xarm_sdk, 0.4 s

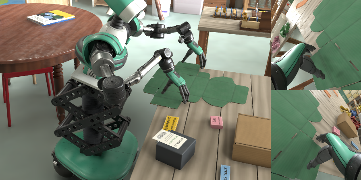R 466 -207 830, -15 -7 -99, 98 -13 -14, 96, tips 15 -12 123, 21 106 124, 4 106 126, -13 107 122, -28 104 102. L 520 198 833, -13 11 -98, -98 12 15, 96, tips 15 12 123, 21 -106 124, 4 -106 126, -12 -107 122, -28 -104 102. Base. Camera 608 -1784 1710, -18 86 -48, 97 23 3
right.set_servo_cartesian([466.4, -206.9, 830.2, -171.9, 5.0, 83.3])
right.set_gripper_position(850)
right.move_thumb(15.0, -12.2, 123.0)
right.move_index(21.0, 105.6, 123.9)
right.move_middle(3.8, 106.4, 125.6)
right.move_ring(-12.5, 106.7, 121.6)
right.move_little(-28.2, 104.4, 102.2)
left.set_servo_cartesian([519.5, 198.3, 833.0, 171.5, 5.5, -97.8])
left.set_gripper_position(850)
left.move_thumb(15.1, 12.1, 123.0)
left.move_index(20.9, -105.6, 124.2)
left.move_middle(4.2, -106.0, 125.7)
left.move_ring(-12.5, -106.9, 121.6)
left.move_little(-28.1, -104.4, 102.2)
base.move(0.0, 0.0, 0.0)

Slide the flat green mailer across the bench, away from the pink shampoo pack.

right.set_servo_cartesian([466.8, -206.9, 828.8, -171.9, 5.1, 83.3])
right.move_thumb(14.9, -12.0, 123.1)
right.move_index(21.1, 105.6, 124.3)
right.move_middle(3.8, 106.6, 125.5)
right.move_ring(-12.6, 106.7, 121.6)
left.set_servo_cartesian([519.1, 198.2, 829.1, 171.7, 5.5, -97.7])
left.move_thumb(15.1, 12.0, 123.1)
left.move_index(20.9, -105.7, 124.5)
left.move_middle(4.9, -105.4, 125.7)
base.move(0.1, 0.0, 0.0)
